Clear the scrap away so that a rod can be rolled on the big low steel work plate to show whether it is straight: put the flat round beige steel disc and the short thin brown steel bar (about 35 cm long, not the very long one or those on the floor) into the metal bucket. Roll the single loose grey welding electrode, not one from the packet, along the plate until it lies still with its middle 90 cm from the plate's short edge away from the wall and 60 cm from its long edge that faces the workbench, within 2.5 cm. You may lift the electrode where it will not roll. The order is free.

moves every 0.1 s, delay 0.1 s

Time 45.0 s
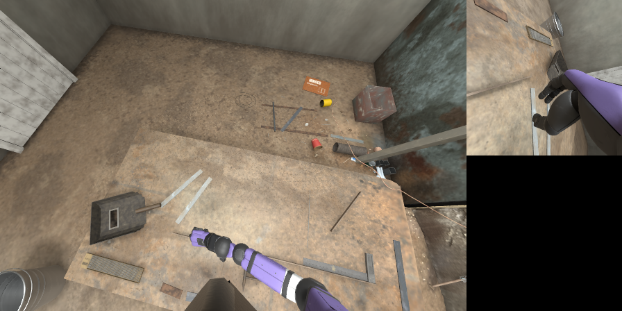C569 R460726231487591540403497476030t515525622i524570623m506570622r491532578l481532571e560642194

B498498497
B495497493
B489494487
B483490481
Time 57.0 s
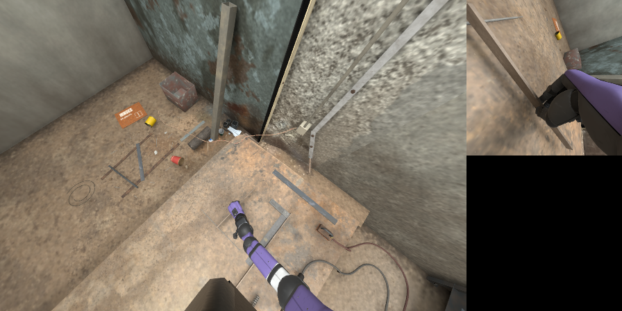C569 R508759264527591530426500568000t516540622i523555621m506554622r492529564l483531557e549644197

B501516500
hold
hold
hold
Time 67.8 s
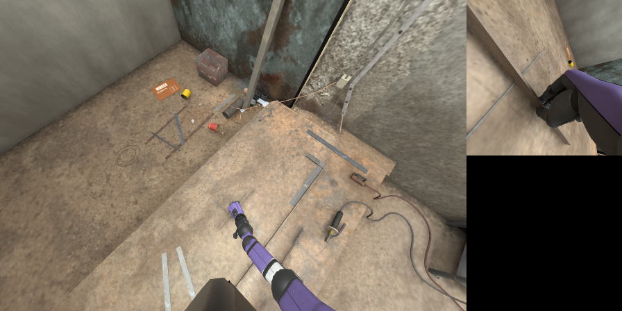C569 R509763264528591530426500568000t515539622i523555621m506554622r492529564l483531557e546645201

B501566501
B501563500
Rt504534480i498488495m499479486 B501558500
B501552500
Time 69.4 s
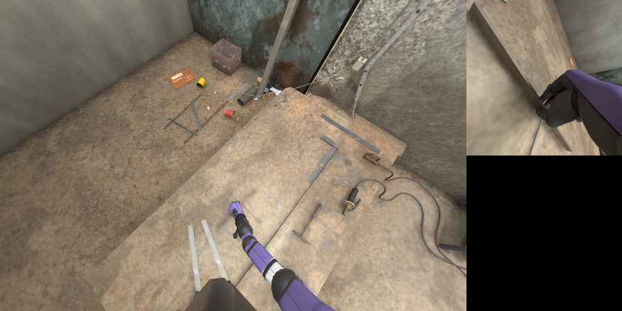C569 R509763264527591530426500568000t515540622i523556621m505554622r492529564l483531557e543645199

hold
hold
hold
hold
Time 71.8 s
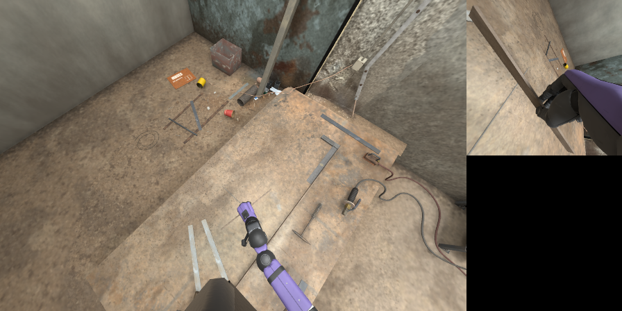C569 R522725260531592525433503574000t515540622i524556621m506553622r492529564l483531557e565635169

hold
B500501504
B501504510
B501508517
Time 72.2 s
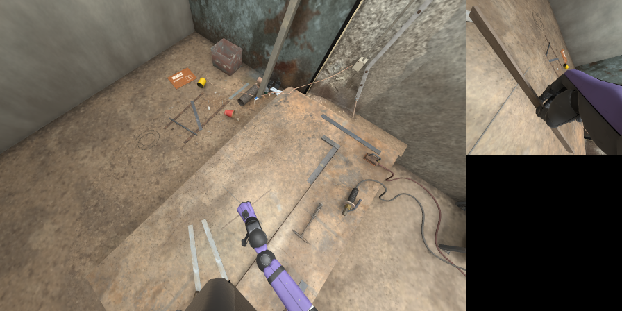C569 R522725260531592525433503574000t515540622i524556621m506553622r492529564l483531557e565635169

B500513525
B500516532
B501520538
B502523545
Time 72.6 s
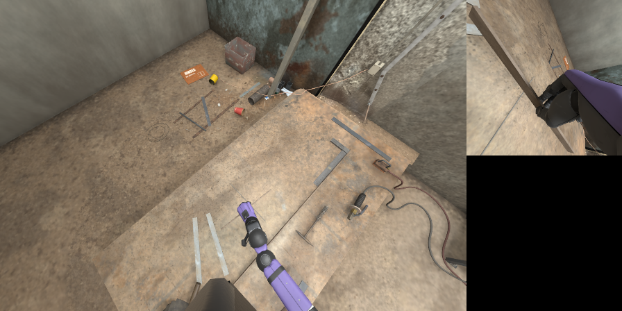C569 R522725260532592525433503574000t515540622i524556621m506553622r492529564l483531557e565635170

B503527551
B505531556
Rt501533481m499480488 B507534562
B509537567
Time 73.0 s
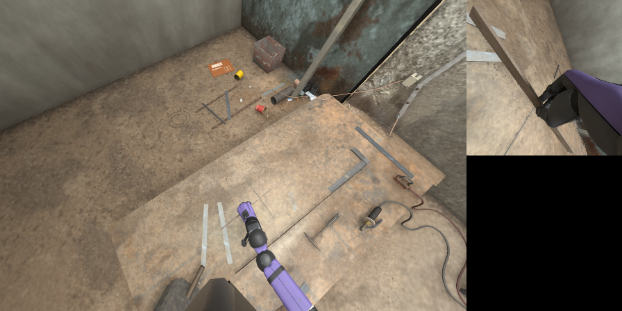C569 R522725260532592525433503574000t515540622i524556621m506553622r492529564l483531557e566635170

B512540571
B515543574
B518544577
B522545580
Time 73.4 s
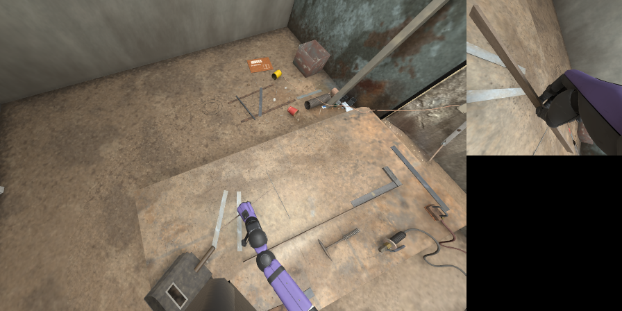C569 R522725260532592525433503574000t515540622i524556621m505553622r492529564l483531557e567635169

B526545582
B529545584
B532544585
B535542584
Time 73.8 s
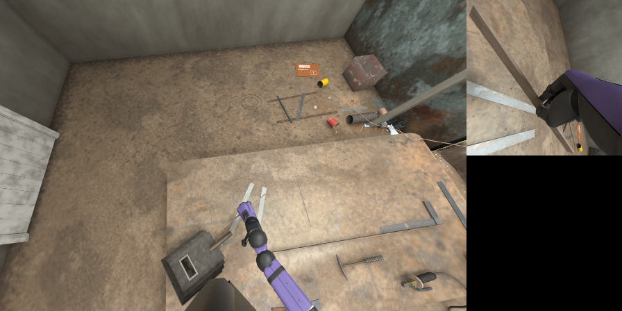C569 R522725260531592525433503574000t515540622i524556621m505553622r492529564l483531557e567635169

B537539583
B538535582
B539531581
B539528579
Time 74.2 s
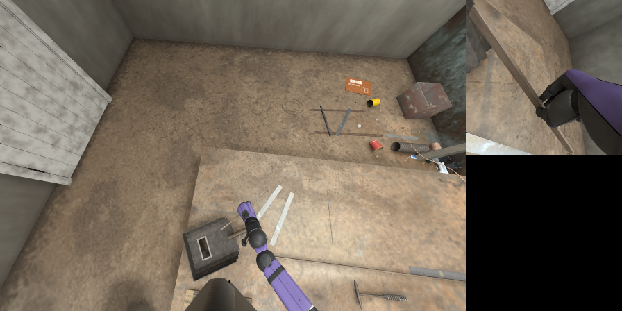C569 R522725260532592525433503574000t515540622i524556621m505553622r492529564l483531557e567635168

B539525575
B538520571
B535516567
B532514563
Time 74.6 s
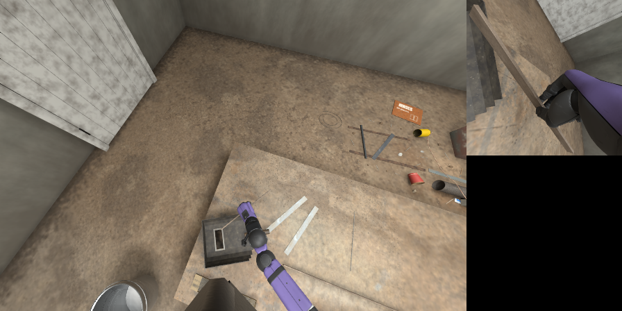C569 R522725260531592525433503574000t515540622i524556621m505553622r492529564l483531557e567635168

B530511558
B527508552
B523506546
B520504539
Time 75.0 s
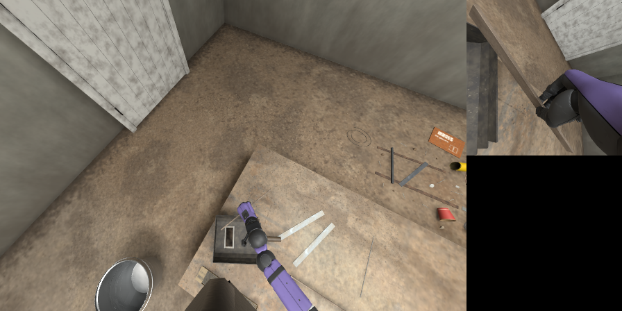C569 R522725260532592525433503574000t515540622i524556621m505553622r492529564l483531557e566635168

B516502533
B513502526
B509502519
B506501512
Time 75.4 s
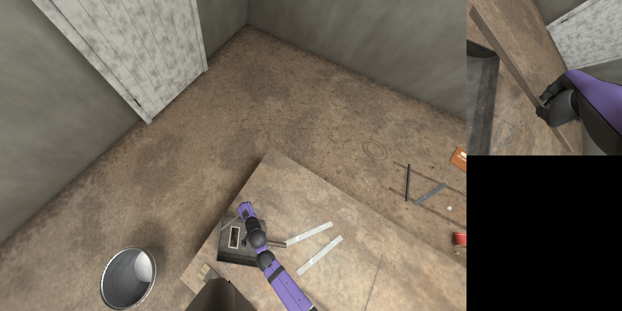C569 R522725260532592525433503574000t515540622i524556621m505553622r492529564l483531557e565635169

hold
B502500504
B505500509
B509501518
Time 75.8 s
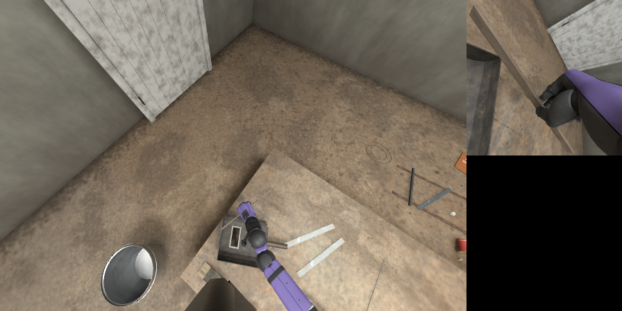C569 R522725260532592525433503574000t515540622i524556621m505553622r492529564l483531557e565635169

R498499502 B513501525
Rt500533481i497485494 B517501532
B521501539
B524500546
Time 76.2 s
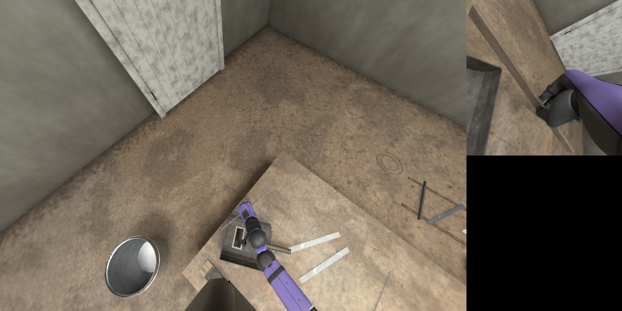C569 R522725260532592525433503574000t515539622i525555621m505553622r492529564l483531557e565635168

Ri495488496 B528499552
B533498557
B537496562
Rt503533481i498487495m499480487 B540494567
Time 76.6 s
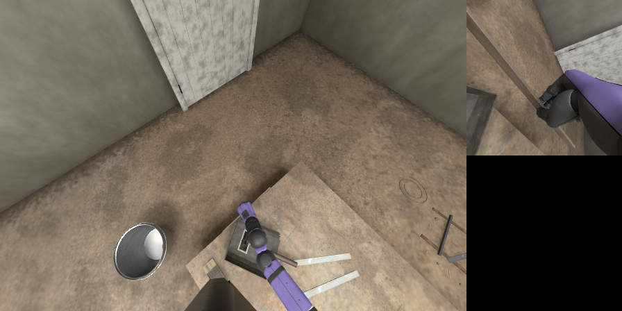C569 R522725260532592525433503574000t513539622i522555621m505554622r492529564l483531557e565635167

B543492571
B546489575
B548485578
B549482581
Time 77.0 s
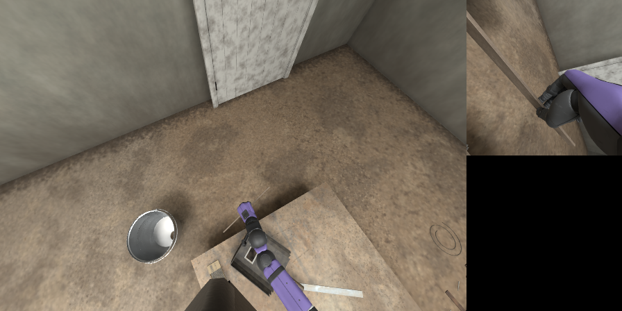C569 R522725260532592525433503574000t514539622i524554621m506554622r492529564l483531557e565635166

B550478583
B549474584
B548471584
B546468584
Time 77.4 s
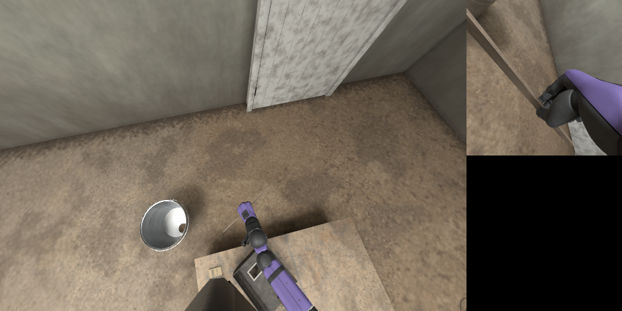C569 R522725260532591525433503574000t514539622i524554621m506554622r492529564l483531557e565635165

B544466583
B541464582
B536462580
B532462577
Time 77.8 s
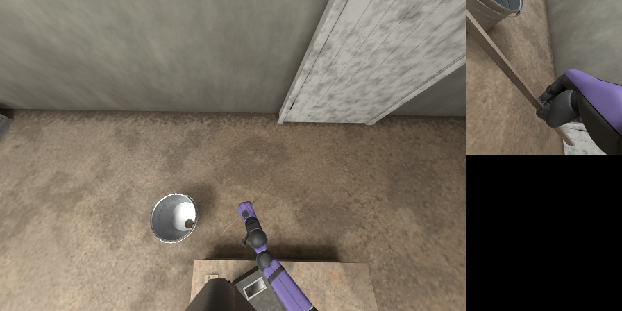C569 R522725260532592525433503574000t514539622i524554621m506554622r492529564l483531557e564635165

B529463574
B525464570
B520466565
B516468560
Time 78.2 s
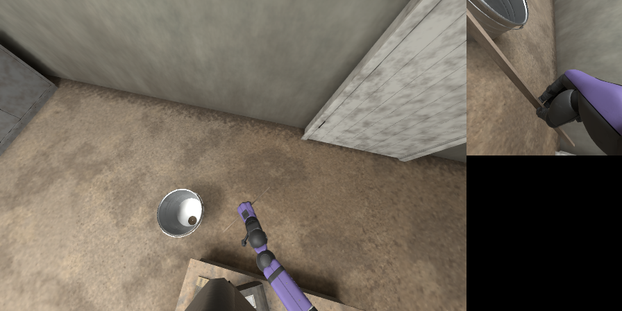C569 R522725260532592525433503574000t514539622i524554621m506554622r492529564l483531557e564635166

B513471555
Rt504534481 B511474550
B509478544
B506481537
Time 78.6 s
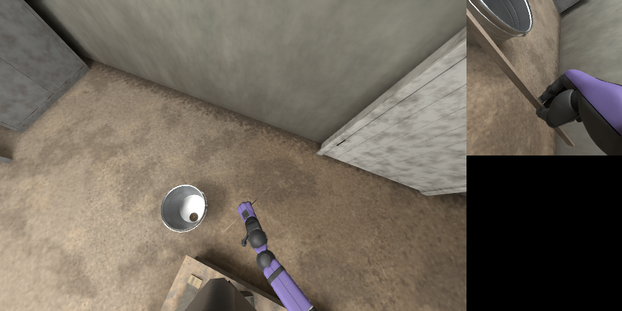C569 R522725260532592525433503574000t514539622i524554621m506554622r492529564l483531557e564635167

B504485530
B503489523
B502492515
B501496508
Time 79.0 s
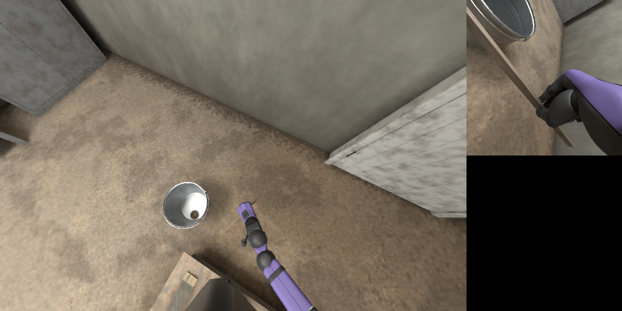C569 R522725260531592525433503574000t514539622i524554621m506554622r492529564l483531557e564635168

hold
hold
hold
hold
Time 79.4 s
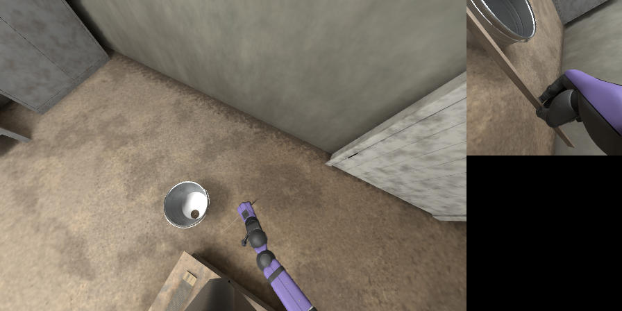C569 R522725260531592525433503574000t514539622i524554621m506554622r492529564l483531557e565635169

hold
hold
hold
R486499504499501504500
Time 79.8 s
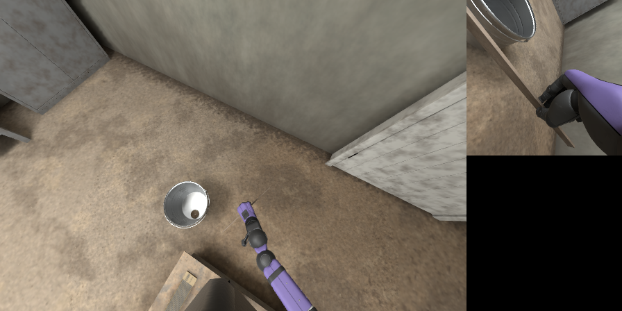C569 R522725260531592525433503574000t514539622i524554621m506554622r492529564l483531557e565635169

R472499508499502509500
R460497512498502513500
R453496512496502515500
R450495509495503515500
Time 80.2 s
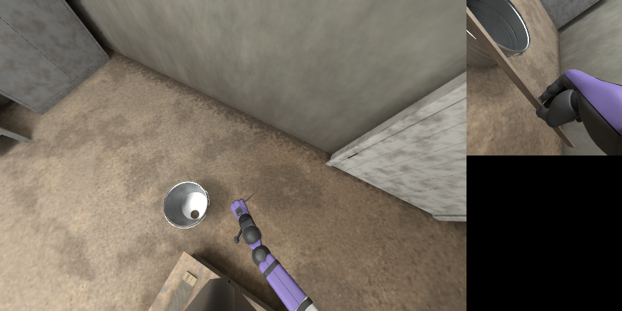C569 R509725263518596522435495576000t514539622i524554621m506554622r492529564l483531557e564637174

R450494507495503514500
R451493505495502514500
R451492503494502515500
R450491500493502514500
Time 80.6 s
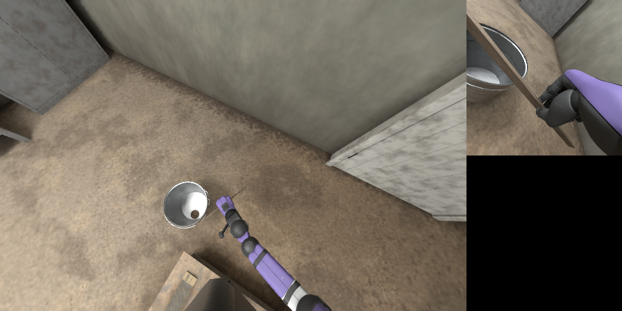C569 R487723266498599514440487579000t514539622i524554621m506554622r492529564l483531557e559641184

R450489499493502514500t505534480i496486494
R450488497493502513500
R451488495492501513500
R452487493491501512500
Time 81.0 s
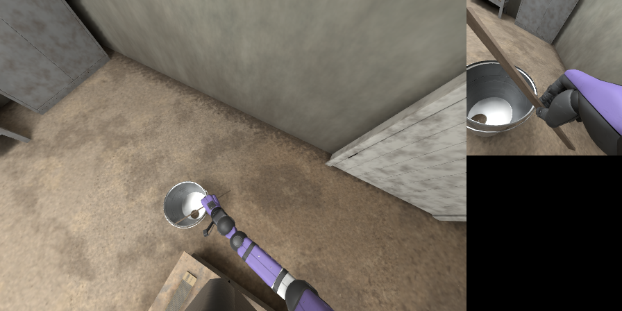C569 R464719265478598504445484582000t515539622i521555621m506553622r492529564l483531557e553643192

R453486491491501512500
R453485489491501511500
R454485487490501511500
R454485485489501511500
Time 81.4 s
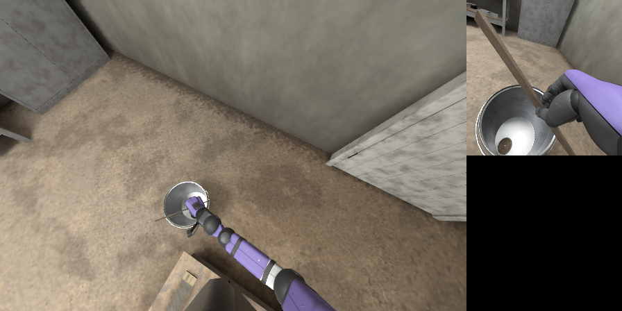C569 R443713261462592492449487585000t515539622i521555621m506552621r492529564l483531557e545645199

R457489484489500510500
R462503486490500509500t503534480
R471518488491500507500
R487530493493500505500
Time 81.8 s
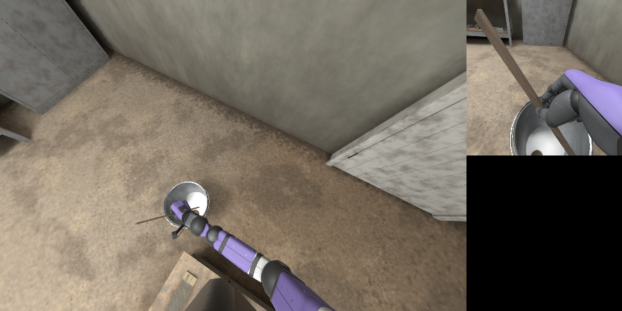C569 R425712254449583478451493587000t515539622i521555621m506552621r492529564l483531557e536645205

R501536498
R509539502499500501500
R510538504
R509537505
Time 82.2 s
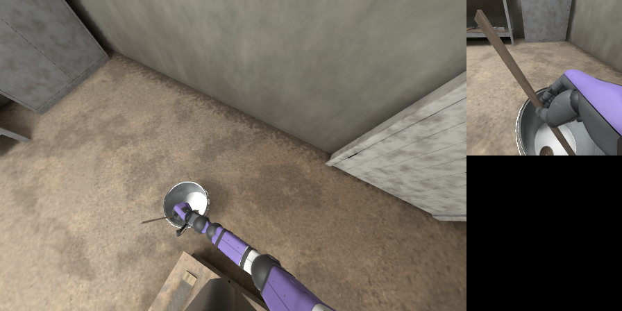C569 R425728253446580474452496587000t515539622i521555621m506552621r492529564l483531557e528644209

R509535504t502534480m499482489
R508529503
R506522503
R504518503
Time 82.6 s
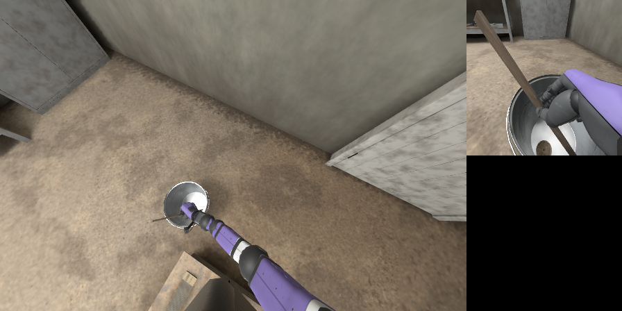C569 R428742254446580474452495587000t515539622i521555621m505553622r492529564l483531557e518642216

R503511502
hold
hold
hold
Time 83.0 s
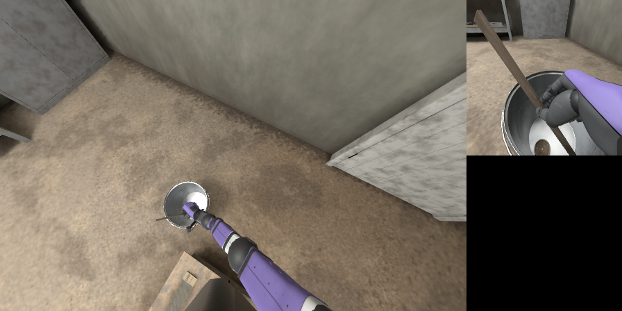C569 R429746255446580474452495587000t515539622i521555621m505553622r492529564l483531557e510638222

hold
hold
R499500500t501534480
R499500499
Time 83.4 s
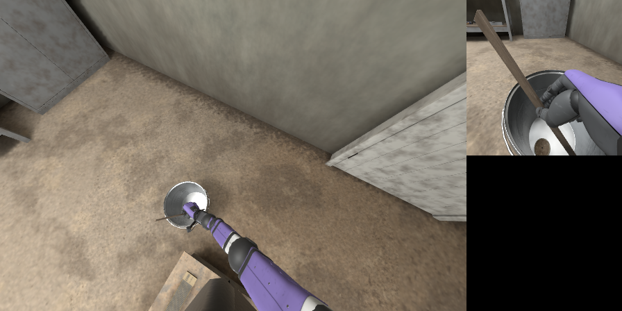C569 R429746255446580474452495587000t515539622i521555621m505553622r492529564l483531557e510639222

R498499500
hold
hold
hold
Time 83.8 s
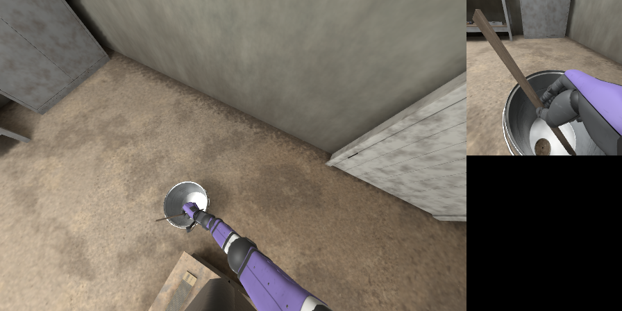C569 R429746255446580474452496587000t514539622i521555621m505553622r492529564l483531557e510638222

Rt500520491i500491497m500490494r500500499
Rt500502500i500499500m500499500r500500499
Rt500499500i500501500m500501500r499500500
Rt500498499i499503500m500502500r499500500
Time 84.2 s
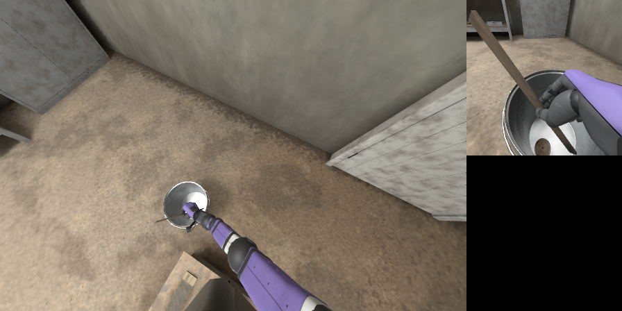C569 R429746255446580474452496587003t514537623i521556621m506554622r492529564l483531557e510638222

Rt500498499i500504500m499503499r500500499
Rt501488500i501516502m500513501r500500504l500500502
Rt501481500i502522501m500521501r500501509l500499506
Rt501475500i502528500m501524501l500500510
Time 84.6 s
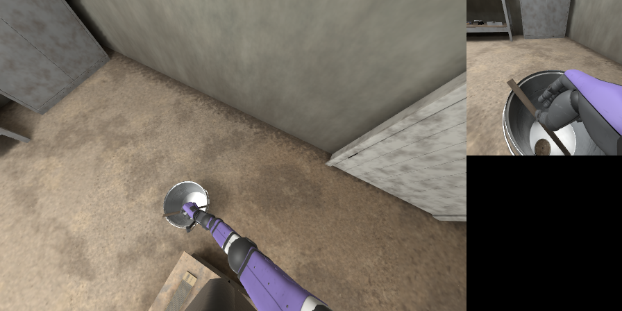C569 R429746255446580474452495587019t514530622i521567623m505563622r492528567l483531558e510638222

Rt500474500i502528497m501527500r499502508l500501507
Rt500474500i501523496m501527500r500501503l500501504
Rt500480499m500522499r500501503l500501502
Ri500506498r500501502l500501502
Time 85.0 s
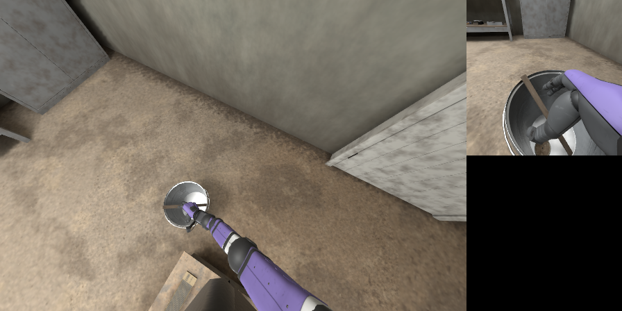C569 R429746255446580474452495587085t515498623i523600620m506597623r492530575l482531566e510638222

Rm500505500l500501504
hold
Rr500500501
hold
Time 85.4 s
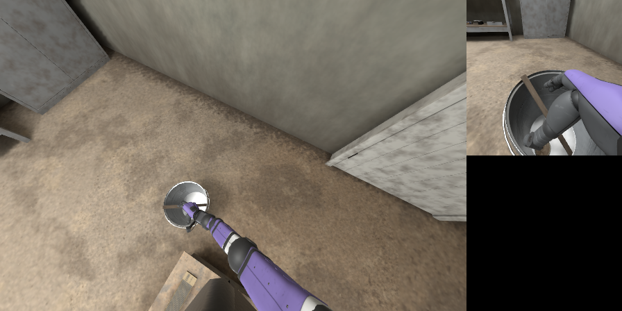C569 R429746255446580474452495587093t515491622i523603619m506605623r492531578l482532569e510638222

Rl500500501
hold
R501499501
hold
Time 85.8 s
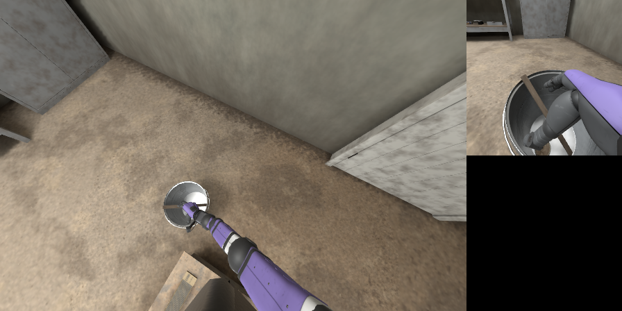C569 R429746255446580474452496587093t515491622i523603619m506605623r492531579l482532570e510638222

R502497501
R502489502
R505481501
R512475497501501501500
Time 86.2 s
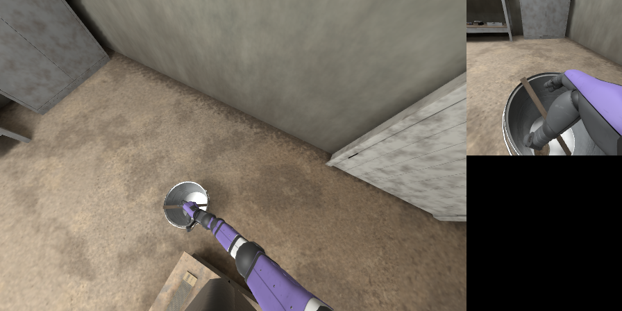C569 R430742255446580474452496587093t515491622i523603619m506605623r492531579l482532570e516641219

R516470494502501503500
R521466490503500504500
R527464489505500504500
R535471493509498500500
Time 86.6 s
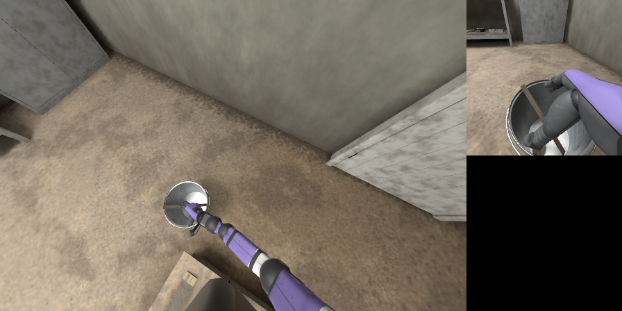C569 R437729252443579477452491587093t515491622i523603619m506605623r492531579l482532570e535645206

R542484500513496494500
R545495508516494489500
R546503510517493486500
R547506509516492484500
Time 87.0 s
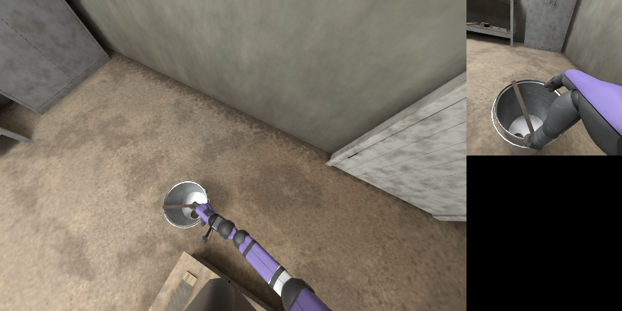C569 R456723253454588491445480581093t515491622i523603619m506605623r492531579l482532570e551644193

R548506506515491483500
R548505503515490482500
R548504501515490481500
R547501497514489481500
